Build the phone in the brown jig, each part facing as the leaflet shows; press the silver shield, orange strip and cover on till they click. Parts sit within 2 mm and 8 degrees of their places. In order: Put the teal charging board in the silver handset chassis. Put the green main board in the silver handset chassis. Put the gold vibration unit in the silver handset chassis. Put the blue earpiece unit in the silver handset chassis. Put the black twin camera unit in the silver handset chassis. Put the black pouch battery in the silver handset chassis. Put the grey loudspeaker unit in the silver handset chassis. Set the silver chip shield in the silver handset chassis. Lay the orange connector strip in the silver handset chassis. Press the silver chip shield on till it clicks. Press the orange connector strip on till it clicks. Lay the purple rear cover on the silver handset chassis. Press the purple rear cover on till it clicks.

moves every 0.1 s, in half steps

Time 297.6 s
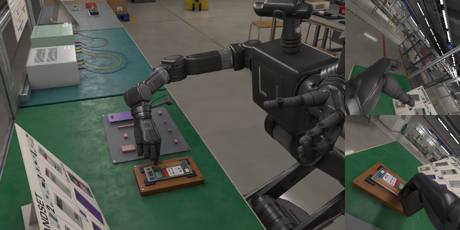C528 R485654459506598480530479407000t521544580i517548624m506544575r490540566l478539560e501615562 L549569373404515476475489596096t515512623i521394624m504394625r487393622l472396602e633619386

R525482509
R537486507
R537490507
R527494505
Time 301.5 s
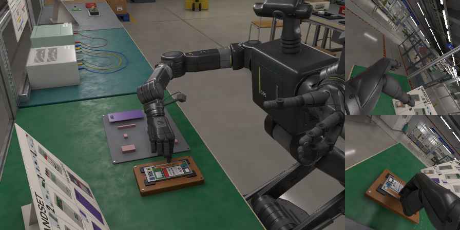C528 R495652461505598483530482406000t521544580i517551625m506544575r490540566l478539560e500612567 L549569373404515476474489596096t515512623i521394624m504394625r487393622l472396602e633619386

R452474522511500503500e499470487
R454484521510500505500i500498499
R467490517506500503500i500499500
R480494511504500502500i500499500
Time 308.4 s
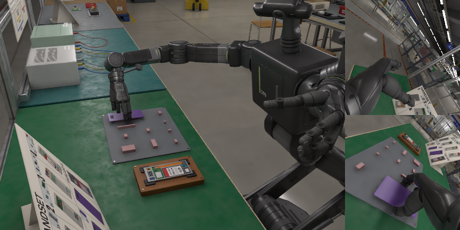C528 R450660546500600500530500405067t515504624i524586625m507586625r490540564l479540558e507611603 L549569373404515476475489596096t515512623i521394624m504394625r487393622l472396602e633620386

Rr500500497l500500498
R501494501r500500497l500501498
R501490501
R501486501
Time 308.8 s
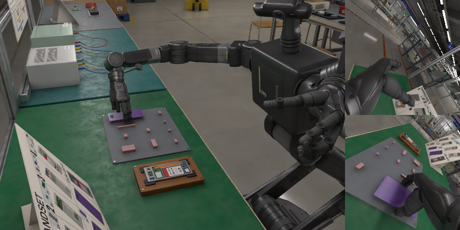C528 R450659546500600500530500405066t515504624i524585625m507585625r490540560l479540555e507611603 L549569373404515476475489596096t515512623i521394624m504394625r487393622l472396602e633620386

R501482501r500501499l500500499
R501478501
R501476501
R501480501
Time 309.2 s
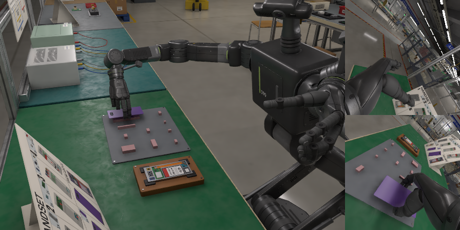C528 R450656546500600500530500405066t515504624i524585625m507585625r490541560l478540554e507610603 L549569373404515476475489596096t515512623i521394624m504394625r487393622l472396602e633620386

R501484501
hold
hold
Rt501507501r500501499
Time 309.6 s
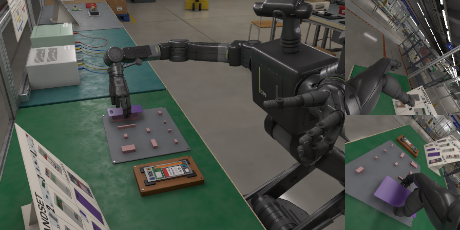C528 R450654546500600500530500405066t515504624i524585625m507585625r490541560l478540554e507609603 L549569373404515476475489596096t515512623i521394624m504394625r487393622l472396602e633620386

hold
hold
R511498482e500492500
R521498458
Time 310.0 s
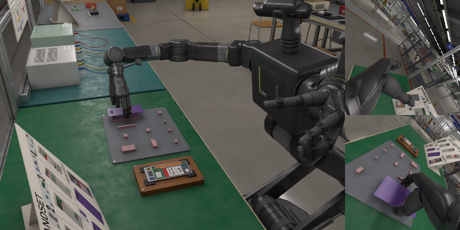C528 R450654546500600500530500405066t515504625i524585625m507585625r490542559l478540554e507609603 L549569373404515476475489596096t515512623i521394624m504394625r487393622l472396602e633620386

R538496426
R547496407
R556496393
R556498390e488498470
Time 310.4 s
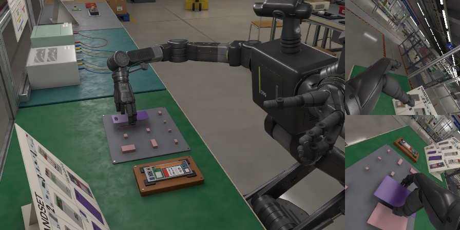C528 R458654529500600501530501405066t515504625i524585625m507585625r490542559l478540554e506609601 L549569373404515476475489596096t515512623i521394624m504394625r487393622l472396602e633620386

R556498390e487494463
R555498392e486494456
R556496393e485498448
R556498393e485498443
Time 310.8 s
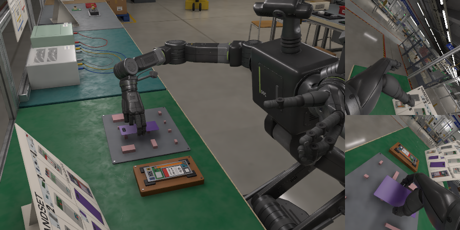C528 R467654511500600501530501405066t515504625i524585625m507585625r490542559l478540554e503608593 L549569373404515476474489596096t515512623i521394624m504394625r487393622l472396602e633620386

R555496392e485496437
R553496393e487496430
R555498392e489496423
R556496393e493494422
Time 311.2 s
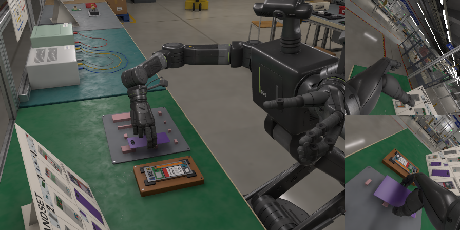C528 R479654487500600501530501405066t515504625i524585625m507585625r490542559l478540554e500607580 L549569373404515476474489596096t515512623i521394624m504394625r487393622l472396602e633619386

R556496393e496494416
R555496392e500494412
R553498393e506494407
R551500396
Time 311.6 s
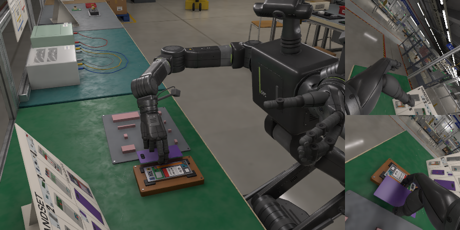C528 R489654466500600501530501405066t515504625i524585625m507585625r490542559l478540554e500606563 L549569373404515476474489596096t515512623i521394624m504394625r487393622l472396602e633619386

R540504417
R526508440
R513506467
R506502483
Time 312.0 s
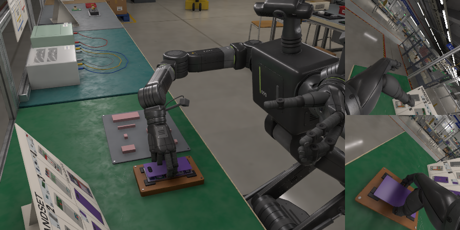C528 R495655453500600501530501405066t516504625i524585625m507585625r490542559l478540554e503606551 L549569373404515476474489596096t515512623i521394624m504394625r487393622l472396602e633619386

hold
R503498500
hold
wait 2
R500502503
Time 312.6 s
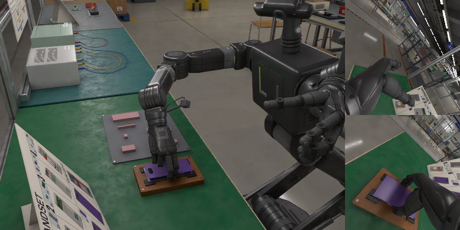C528 R495655452500600500530500405066t516504625i524585625m507585625r490542559l478540554e503607550 L549569373404515476475489596096t515512623i521394624m504394625r487393622l472396602e633619386

R500506503500502500500
R498508504
R500504503
hold
hold
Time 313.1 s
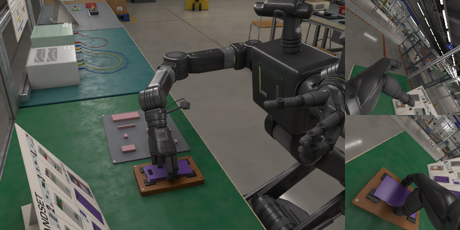C528 R495657452500600500529500404066t516504625i524585625m507585625r490542559l478540554e503607550 L549569373404515476475489596096t515512623i521394624m504394625r487393622l472396602e633619386

R500500503501500499500t500503500i500498500m500499500
Rt500501500i500500501m500499500
Rt500499500i500501500m500501500
Rt500498500i500501500m500502500
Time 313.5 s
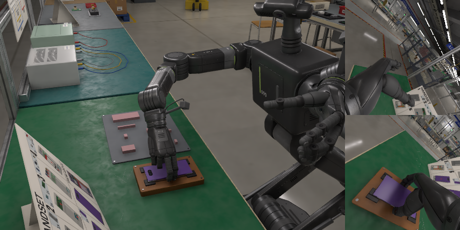C528 R495657452501600501529501404069t515503625i524586626m507586625r490542559l478540554e503608550 L549569373404515476475489596096t515512623i521394624m504394625r487393622l472396602e633619386

Rt500498500i500502499m500502500
Rt500497500i500503500m500503500
Rt500498500i500503500m500504500
Rt500501500m500504500
hold
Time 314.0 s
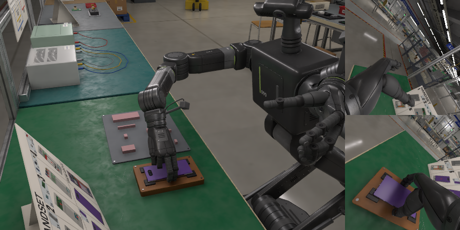C528 R495657452501600501529501404075t515500625i524590625m507590625r490542559l478540554e503608550 L549569373404515476475489596096t515512623i521394624m504394625r487393622l472396602e633619386

hold
R501494501
R501486501m500499500
R498474507i500503500m500502500r500500502l500500501
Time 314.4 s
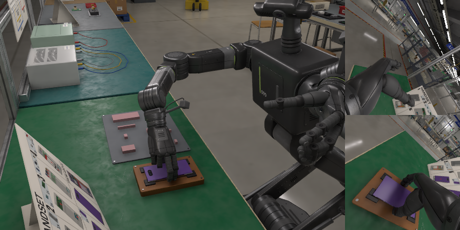C528 R495656452501600501529501404074t516502625i524590625m507591625r490542559l478540554e503607550 L549569373404515476475489596096t515512623i521394624m504394625r487393622l472396602e633619386

R492466515t500499500i500504500l500499503
R485466522l501499504
R481474523499500501500r500500502l501499504
R484484521l500500502e495488510
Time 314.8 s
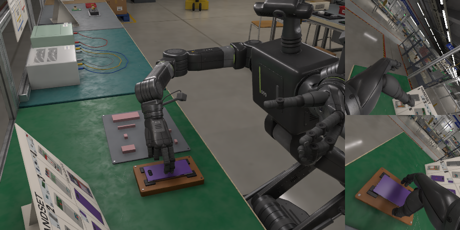C528 R493651455501600501529501404078t515501625i524594625m507593625r490542561l479539558e502605552 L549569373404515476475489596096t515512623i521394624m504394625r487393622l472396602e633619386

R490490515r500500502l500500502
Rr500500502
R500496506
Rr500500502
Rr500499501
Rr500499501
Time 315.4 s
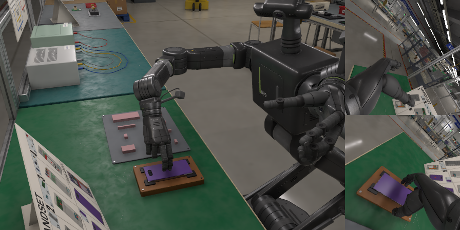C528 R491650457500600501529501404078t515500625i524594625m507593625r490541565l479539560e502604554 L549569373404515476475489596096t515512623i521394624m504394625r487393622l472396602e633619386

hold
Rt516508501i500508498m500504501r500500502
Rt545534494i501522493m499517500r500498514l500500504
Rt555560477i501534485m499538493r496522546l497508530
Rt535576460i502536478m498545485r493573548l487542544
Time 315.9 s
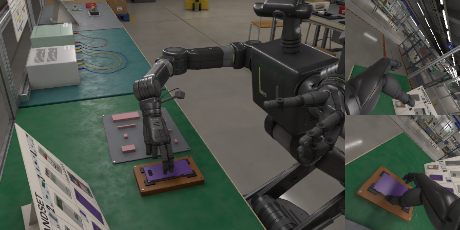C528 R491650457500600501529501404068t561532619i525617618m506614625r490541588l480539570e502604554 L549569373404515476475489596096t515512623i521394624m504394625r487393622l472396602e633619386

Rt497570456i501522484m498534482r492601514l478575523
Ri501510491m499516489r496577484l484571494
Rt485518489i500506494m500509491r500524487l495531489
Rt493502501i497494506m500498502r501502498l501509493
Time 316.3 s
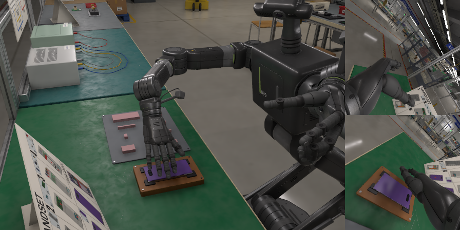C528 R491650457500600501529501404029t561601576i526640601m505649607r482639603l459616592e502604554 L549569373404515476475489596096t515512623i521394624m504394625r487393622l472396602e633619386

Rt496488509i491464524m499456519r501479512l501494504
Rt489473512i491431527m500410504r504431510l506463512
Rt479461507i496421514m502408465r507409475l515430494
Rt469457495i499450501m502446454r506433450l516436465
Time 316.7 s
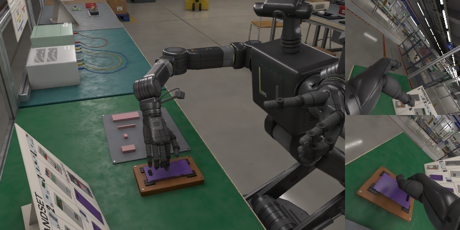C528 R491650457500600501529501404000t546576588i517574629m504559608r487564612l473573602e502604554 L549569373404515476475489596096t515512623i521394624m504394625r487393622l472396602e633619386

R501496501t476469493i500479497r503476456l504465461
Rt487484497m500497491l505493475
Rt495497499i500497499m500499494r500500494l503500492
Rt498498498i500496499m500500495l501501496
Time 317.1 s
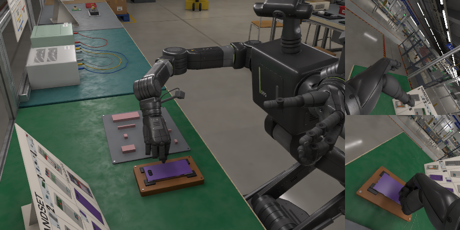C528 R491650457500600501529501404000t523546582i517553626m506543579r490540568l477538562e502604554 L549569373404515476475489596096t515512623i521394624m504394625r487393622l472396602e633619386

R501500501496498498500t498498498i500496499
R503502500489498497500
R506504497482500495500
R507504496475500493500
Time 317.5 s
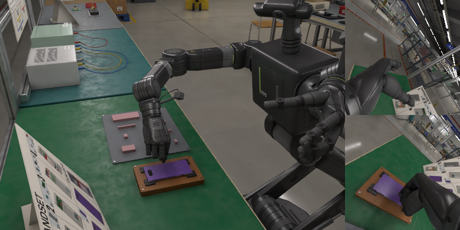C528 R491650456502600497530496405000t521544581i517549625m506543574r490540566l477539560e501606555 L549569373404515476475489596096t515512623i521394624m504394625r487393622l472396602e633619386

R507504496476500495500
R506504497482498495500
R504502499489500497500
R504502499492500497500
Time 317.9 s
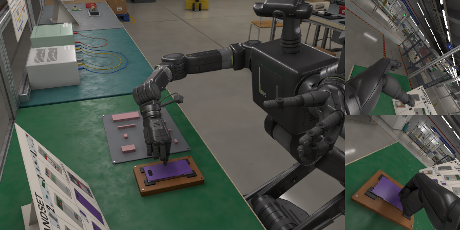C528 R493652455505598483530482406000t521544581i517548625m506543574r490540566l477539560e501612559 L549569373404515476475489596096t515512623i521394624m504394625r487393622l472396602e633619386

hold
hold
hold
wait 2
R506504500
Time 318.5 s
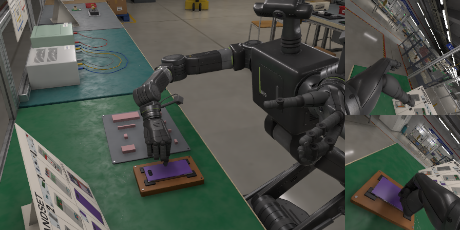C528 R493652454506598481530480407000t521544581i517548625m506543574r490540566l477539560e501613560 L549569373404515476475489596096t515512623i521394624m504394625r487393622l472396602e633619386

R510510499
R510514499
R504512502
R501508501
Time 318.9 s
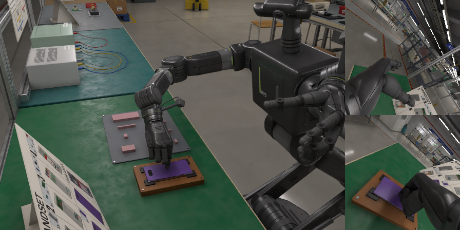C528 R494654454506598481530480407000t521544581i517548625m506543574r490540566l477539560e501615560 L549569373404515476475489596096t515512623i521394624m504394625r487393622l472396602e633619386

hold
R501504501
R501508501
R501512501
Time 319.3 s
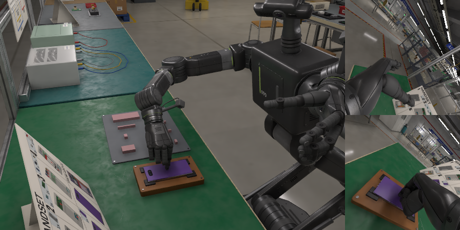C528 R494655454506598480530479407000t521544581i517548624m506543574r490540566l477539560e502615560 L549569373404515476475489596096t515512623i521394624m504394625r487393622l472396602e633619386

R501516501
R501522501
R501526501
R500530503e502506496
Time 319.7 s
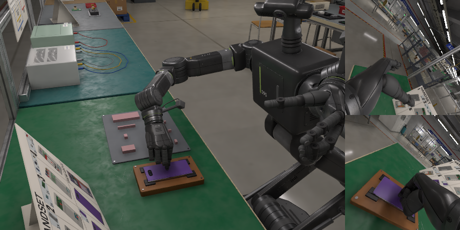C528 R494655453506598479529478407000t521544580i518546624m506543574r490540566l477539560e502616559 L549569373404515476475489596096t515512623i521394624m504394625r487393622l472396602e633619386

R501534504
R501534504i499503501
R501536504i499504501
hold
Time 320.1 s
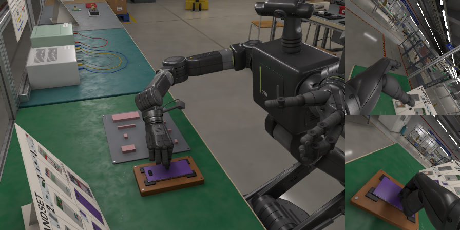C528 R494655453506597478529478407000t521544580i518545623m506543574r490540566l477539560e502615559 L550569373404515476475489596096t515512623i521394624m504394625r487393622l472396602e633619386

hold
R501536504
Ri499505502
hold
Ri499506502
Ri499507502
R500530506
